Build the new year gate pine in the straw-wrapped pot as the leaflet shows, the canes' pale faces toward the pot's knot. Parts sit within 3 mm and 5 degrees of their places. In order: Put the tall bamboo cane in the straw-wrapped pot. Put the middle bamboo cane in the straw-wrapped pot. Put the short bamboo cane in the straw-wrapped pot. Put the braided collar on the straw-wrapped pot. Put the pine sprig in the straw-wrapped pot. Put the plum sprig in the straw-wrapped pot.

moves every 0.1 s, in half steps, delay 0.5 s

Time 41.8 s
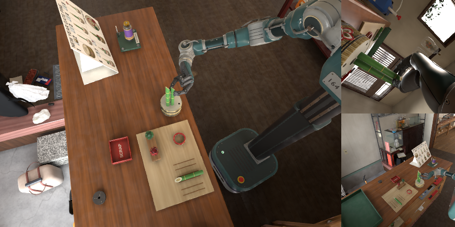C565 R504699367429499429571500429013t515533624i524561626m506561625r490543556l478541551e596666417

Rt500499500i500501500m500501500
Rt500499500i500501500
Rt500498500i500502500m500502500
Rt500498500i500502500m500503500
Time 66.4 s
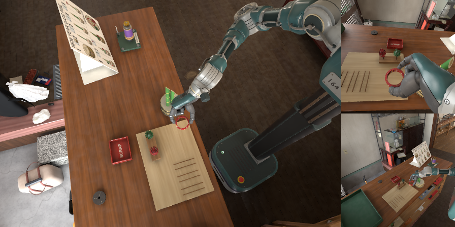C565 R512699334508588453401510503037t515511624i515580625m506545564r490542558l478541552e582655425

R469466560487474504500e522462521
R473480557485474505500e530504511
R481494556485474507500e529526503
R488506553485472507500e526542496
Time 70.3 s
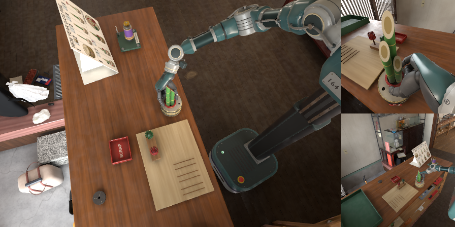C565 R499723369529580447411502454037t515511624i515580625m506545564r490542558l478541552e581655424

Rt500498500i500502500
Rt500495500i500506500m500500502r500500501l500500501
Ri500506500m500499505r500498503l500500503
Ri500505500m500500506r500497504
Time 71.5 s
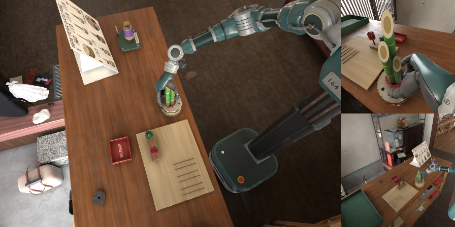C565 R499723369529580447411502454048t515504624i515589625m506544573r490540564l479539558e580655424

R494474515
R488456526
R481444533502500502500t500502500i500498500
R476454524508492511500t500504500i500495500
R473474508514482522500t500504500
R471482495518478525500t500504500i500495500
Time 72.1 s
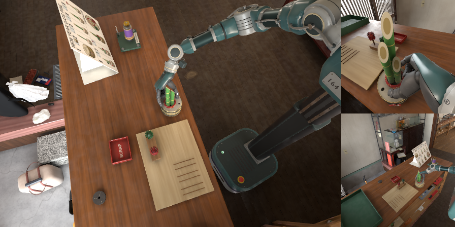C565 R498722369528580447411502454047t515504624i515589625m506543574r491540566l479539559e580655424

R470482489519478527500t500504500i500495500
R471478482519478527500t500504500e473488496
R472478476519478527500t500504500
R471476472519480527500t500501500i500497500
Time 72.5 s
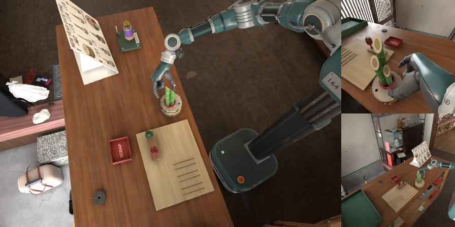C565 R493713376526583452413499451043t515506624i515586625m506543574r491540566l479539559e577649428

R472476466519480527500t500506500i500493500m500500498r500501498l500500498
R475474459519480527500t500499500i500499500m500500501r500501500l500499500
R478476455519480527500t500501500i500503500m500500501l500500501
R482480450519480527500t500499500m500500501l500500501
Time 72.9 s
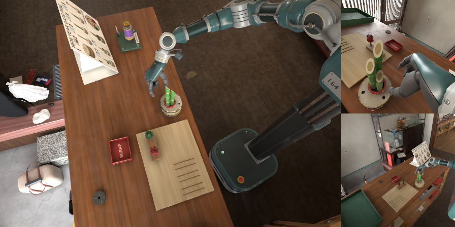C565 R486709374515593467424490436036t515511624i515581625m506543574r491540566l479539559e572647427

R485482446519480527500
R490486439519482529500
R498490436519482529500
R507498430521482527500
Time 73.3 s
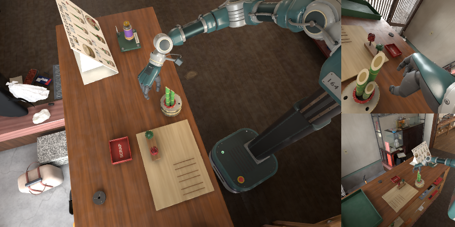C565 R480705368502598480435486425030t515514624i515576626m506543573r491540565l479539558e568646425

R512504427521482527500
R520512424519482529500
R528520423519482529500
R534528424519484529500
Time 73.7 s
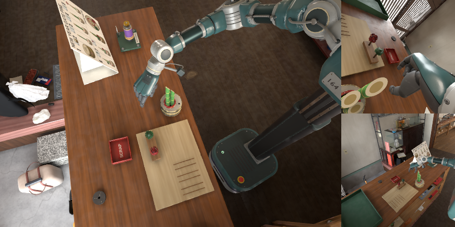C565 R475702357483598494450486415034t515513625i515580626m506543574r491541566l478539560e564647422

R537534427519484529500
R535538440516486526500
R525534457513490520500
R517522479508494513500
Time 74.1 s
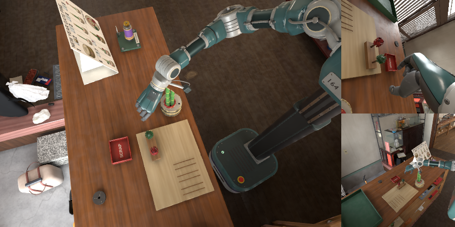C565 R476703342463593504465490407034t515513625i515580626m506543574r491541566l478539560e562652416

hold
R502500500
hold
R500500498
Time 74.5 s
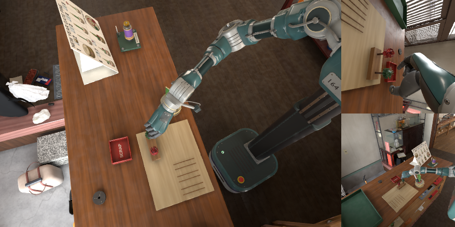C565 R482710326443581511478498402034t515513625i515580626m506543574r491541566l478539560e567664405

R492510499500502500500
R482522501
R480526501500502500500
R482522503t500503500i500497500
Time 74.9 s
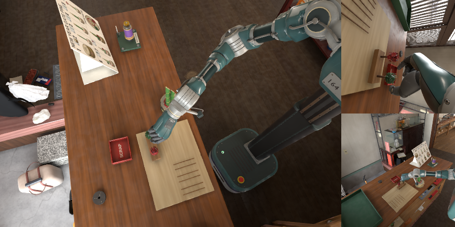C565 R483712324439578512480500402034t515513625i515580626m506543574r491541566l478539560e568665405

R490514504t500505500i500495500
R496508503500500500500t500505500i500495500
Rt500504500
Rt500507499i500493499m500500497r499500497l501500498
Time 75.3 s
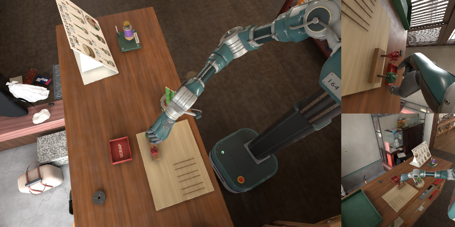C565 R480715324440579513479500402034t515513625i515580626m506543574r491541566l478539560e567665402

Rt500501500i500498500m500501500r499500500l501500500
Rt500505499i500494499m500500499r500500499l500500499
Rt500502500i500497500m500500502r500500502l500500501
Rt500504500i500496500
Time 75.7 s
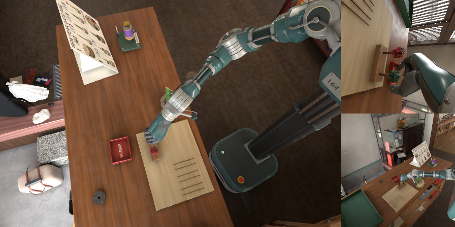C565 R478719325440579513478500402027t515518625i515576626m506543574r491541566l478539560e566665401

Rt500499500i500501500
Rt500503499i500496499m500500499r500500499l500500499
Rt501505499i501494499m500500497r500500497l501500497
Rt500506499
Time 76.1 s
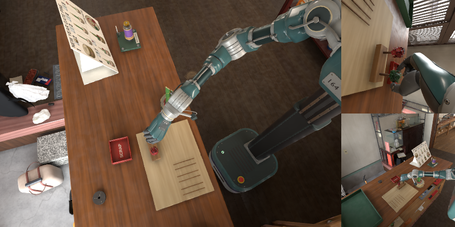C565 R478719325440579513478500402022t515521624i515572625m506544573r490541565l479539559e566665401

Rt500506499m500500497r500500497l501501497
Rt500506499i500495499m500500497r500500497
Ri500494499m500500497l500500498
Rm500500497r500500497l500500498
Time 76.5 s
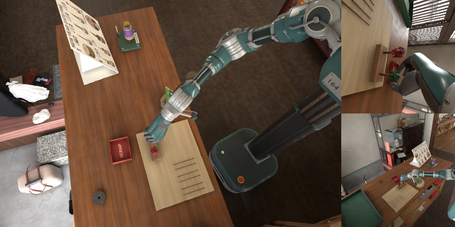C565 R478718325440579513478500402019t515523624i515570625m506543574r490541566l479539559e566665401

R502490500
R502476500m500500497r500501498l500501498
R502464500
R502462500
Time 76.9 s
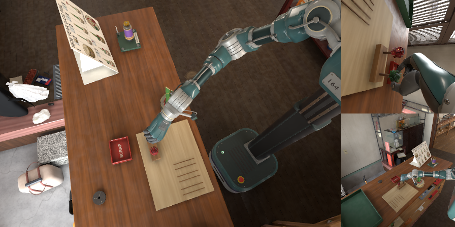C565 R478718325440579513478500402018t515524624i516569625m506543570r490540562l479540556e566665401

R518460511502492498500m500501499r500501499l500501499
R550456532507480493500e495448568
R577460550509472491500
R588466555509468491500
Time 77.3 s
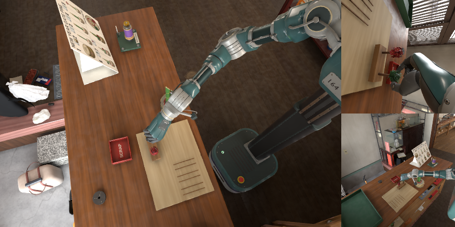C565 R478716325440579513478500402017t515524624i515569625m506544567r490541559l479540553e566665402

R590474554507470493500
R588480555505472493500
R587488561503476495500
R580490570500478498500
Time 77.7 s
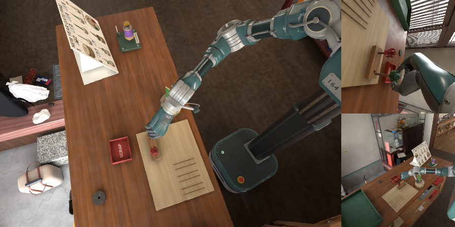C565 R484707330441580510488503401018t515524624i515569625m506544565r490542558l478541552e565654415

R568494580496480501500
R549498589492480503500
R522502586489486506500
R490504573487492508500
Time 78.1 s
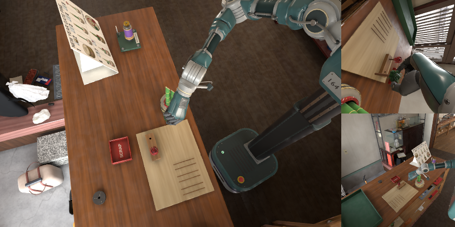C565 R503702342444583502509508401018t515524624i515569625m506544565r490542558l478541552e567632433

R483508545489496506500
R495510519
R503506504
R504502499
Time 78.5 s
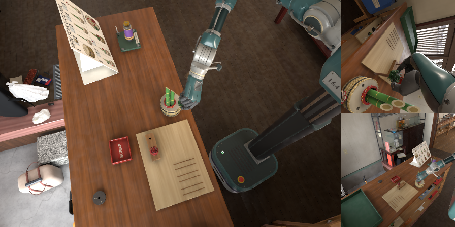C565 R515701359443581490524505403018t515524624i515569625m506544565r490542558l478541552e562601438

hold
hold
hold
R504506497502500500500
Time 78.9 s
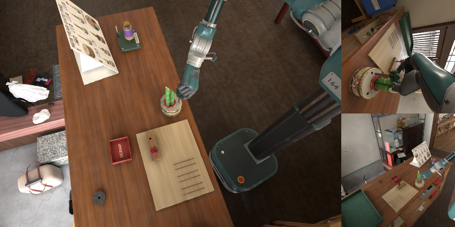C565 R511703367441579483526499403018t515524624i515569625m506544565r490542558l478541552e560598437

R504512497502500498500
R504512499
R504508499
R504508499
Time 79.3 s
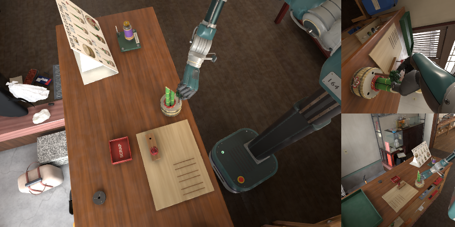C565 R511703367441579484526499403018t515524624i515569625m506544565r490542558l478541552e561599437

R502508500
R502506500
hold
hold
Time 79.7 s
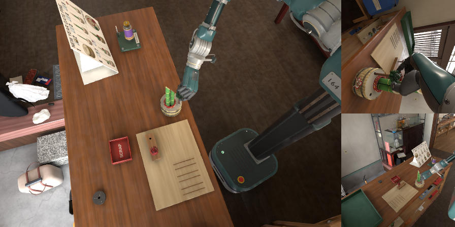C565 R512706367442580484526500403018t515524624i515569625m506544565r490542558l478541552e563603438

hold
R502506500
R502514500
R504520499
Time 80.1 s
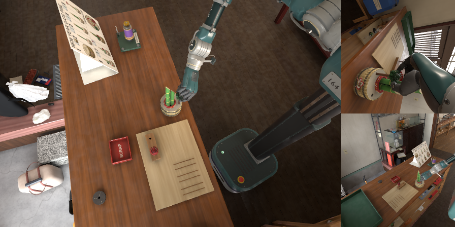C565 R512708367442580484526500403018t515524624i515569625m506544565r490542558l478541552e565606439

R504520497
R504516497
R504512497t500505499i501495499
Rt500502500i500498500
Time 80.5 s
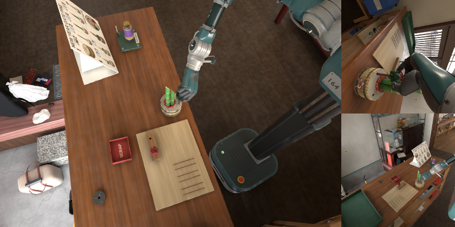C565 R512709367441580484526500403018t515524624i515569625m506544565r490542558l478541552e565607439

Rt500499500i500501500
Rt500499500i500501500
Rt500498500i500502500
Rt500497500i500503500
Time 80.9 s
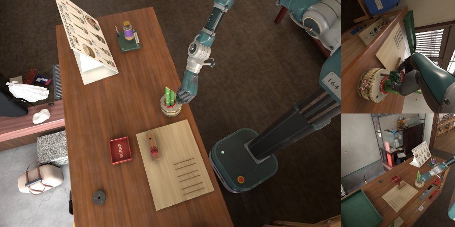C565 R512713367442580484526500403018t515524624i515569625m506544565r490542558l478541552e567612439

Rt500495500i500506500m500500502r500500501l500499501
Rm500499505r500499504l500498504
Rt500497500m500500506l500499503
Rm500500506r500500504l500500503
Rt500499500i500501500m500500504r500500503l500500503
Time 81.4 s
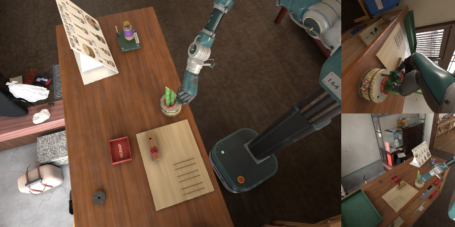C565 R512713367441580484526500403022t515521624i515572625m506544565r490542558l478541552e567613439

Rm500500503l500500502
Rr500500502l500500502
Rm500500501r500500502l501500501
hold
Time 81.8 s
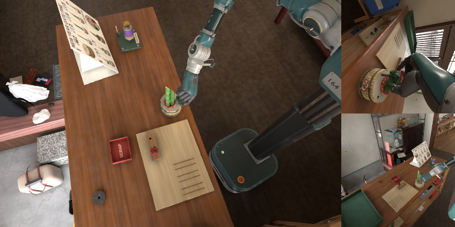C565 R512713367441580484526500403028t515517624i515576625m506544570r490541562l478540555e567613439

Rr500499501l501500501
Rl500499501
R506492501
R513484504
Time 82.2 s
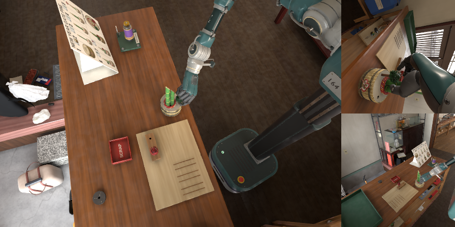C565 R512713367442580484526500403029t515517624i515577625m506544574r490541564l478540558e567613439

R515482504
R514484502
R515482504e479458493
R515482504e460442480
R511480494497500507500t500496500i500503500e462452480
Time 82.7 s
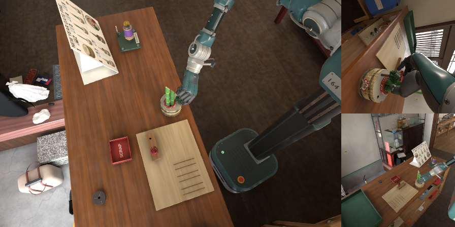C565 R513712367442580484526500403029t515517624i515577625m506544574r490540566l478539559e567611440

R515476481491502518500
R516466471486504527500
R506454448483500531500
R496452426484496529500e527542516
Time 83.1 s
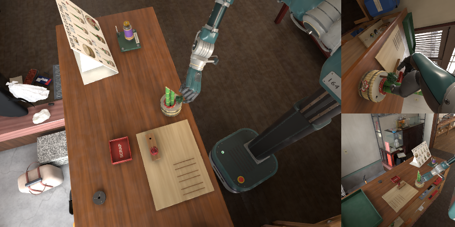C565 R515709368442580484526500403029t515517624i515577625m506544574r490540566l478539559e565606439

R482456414488494524500e546572521
R474464415493492517500
R471474422496490511500
R470480430495490509500
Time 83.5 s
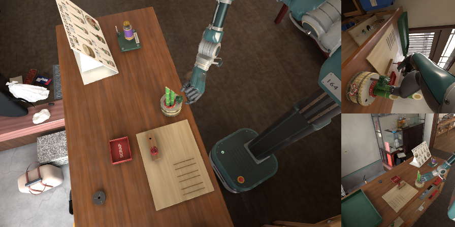C565 R517702363431569479525496403034t515513624i515580625m506544574r490540566l478539559e561600437

R472488438497490507500
R475492443500490502500
R476494449500490502500
R478496453500490502500
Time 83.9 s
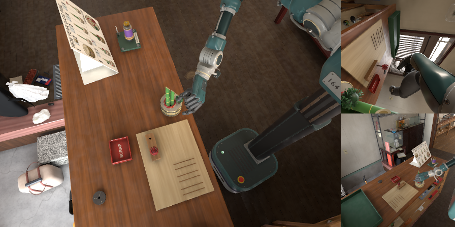C565 R512694345423556470531492405034t515513624i515580625m506544574r490540566l478539559e569615440

R478498455500490502500
R477498455500490500500
R477500455502490500500
R475502456504490499500
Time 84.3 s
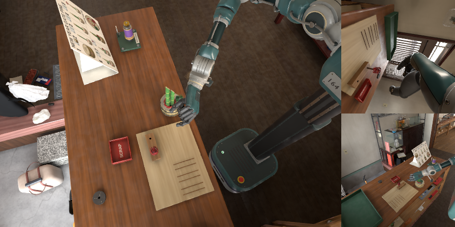C565 R505691332423553464538493408034t515513624i515580625m506544574r490540566l478539559e566625435

R472506454504488499500
R466508451504484499500
R461516446508480497500
R456524444511476494500
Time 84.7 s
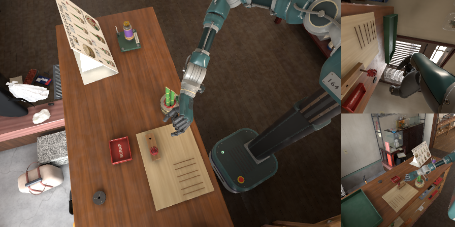C565 R499691323426552459545493411034t515513624i515580625m506544574r490540566l478539559e555625428

R458532452513470492500
R462536466516468489500
R473538486518468489500
R488538502518468489500e478504425
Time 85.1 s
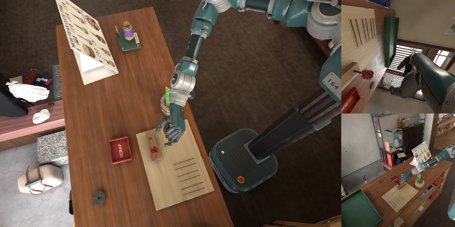C565 R492693312430554453554495416034t515513624i515580625m506544574r490540566l478539559e542621417

R502538522518468487500e489522447
R512536535518470487500e496528464
R517530542516474489500e501526482
R518522536513480492500e502522489
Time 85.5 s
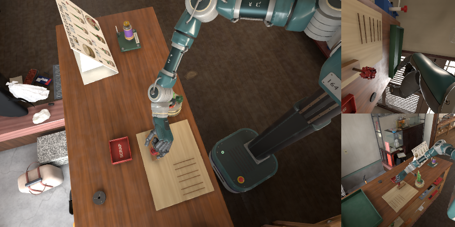C565 R483701303446564445571500429034t515513624i515580625m506544574r490540566l478539559e528614395

R514512522507490495500e501514492
R507502505504496497500e501508494
R504500499e501506494
hold
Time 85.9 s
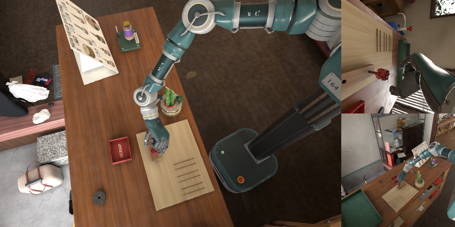C565 R484710310467576444586500450034t515513624i515580625m506544574r490540566l478539559e525617383

hold
R497510492500502502500
R492522485
R491526481500502500500
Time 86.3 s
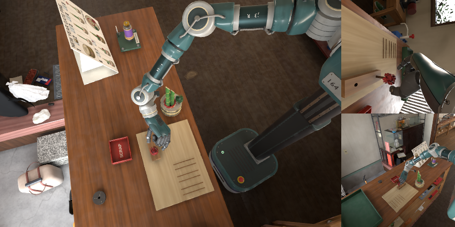C565 R486712313472579445589500454034t515513624i515580625m506544574r490540566l478539559e525618382

R493522483t501504500i500497500
R496514487t501506500i500495500
R501508492t500501500i500499500
Rt500505500i500496500m500500499r500500499
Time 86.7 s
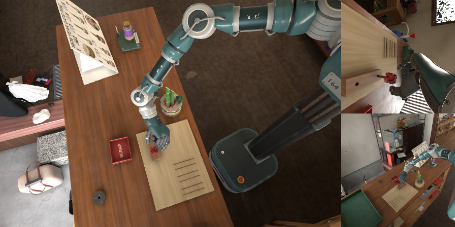C565 R485714312471579446589500454034t515513624i515580625m506544574r490540566l478539559e525619381

R504500499t500501500i500498500m500500501r499500500
Rt500502500i500497500m499500500
Rt500506499i500493499m500500498r500500498l501501498
Rt500504500i500495500m500499500r500500501l501500500
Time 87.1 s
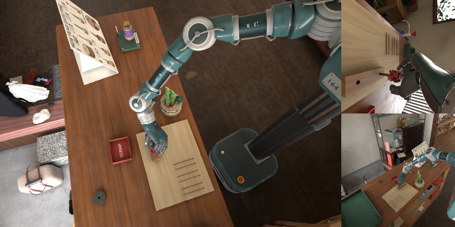C565 R482718309471579446588500453028t515517624i515577625m506544574r490540566l478539559e526625375

Ri500496500m500500501r500500501
Rt500502501i500497501
Rt500503500i500496500
Rt500499500i500499500
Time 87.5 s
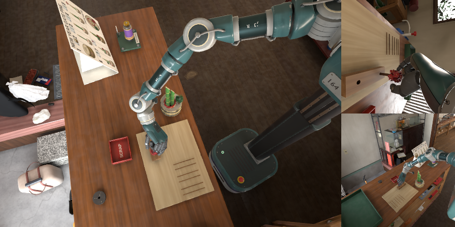C565 R482719308471579446588500453024t515520624i515573625m506544573r490540565l478539559e526626374

Rt500504499i500495498m500500499r500500499l500500499
Rt501507499i501493498m500500497r500500497l500500497
hold
Rt501508499m500500497r500500497
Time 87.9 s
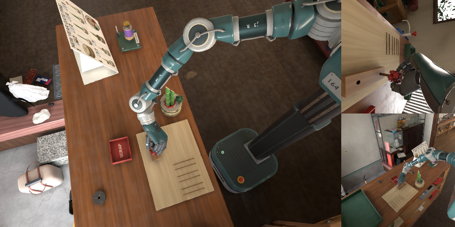C565 R482719308471579446588500453019t515523624i515570626m506543574r490540566l479539559e526625374

Rt500507499m500500497r500500497l501501498
Rm500500497l501501498
R504496499m500500497r500500497l501501498
R502482500m500500497l500500498
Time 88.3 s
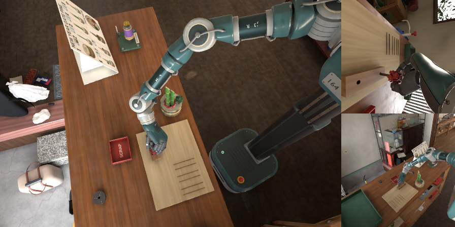C565 R482719308471579446588500453018t515523624i515568625m506544572r490540564l479539557e526625374

R502468500
R504460499t501507499m500500497r500501498l500501498
R501460506500498500500
R490460540498490502500
R478460578499482504500m500501500r500502499
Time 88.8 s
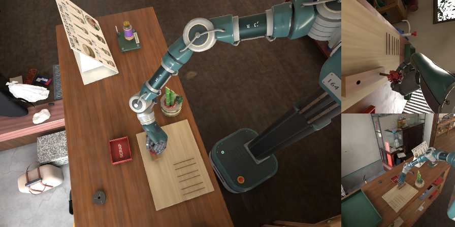C565 R483718308471579446588500453018t515523624i516568625m506544568r490540560l479540554e526624375

R473460598499480504500
R474464601500482502500
R476470603500484502500
R480474604500486502500
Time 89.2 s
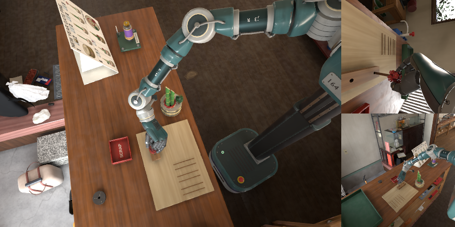C565 R482710310472579445589500454018t515523624i516568625m506544565r490541558l479541552e525618380

R489478605500486502500
R497480608502486500500
R509484608502486500500
R521490606500484500500
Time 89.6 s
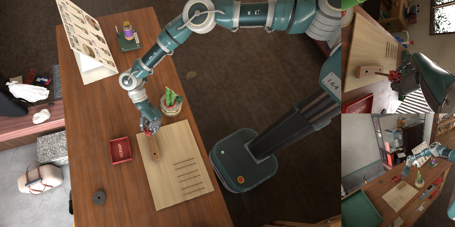C565 R477703328477578442594502465018t515523624i515568625m506545565r490542557l479541552e525616385

R539496601502484500500
R555500590502484498500
R577504575502482498500
R590510554504482497500
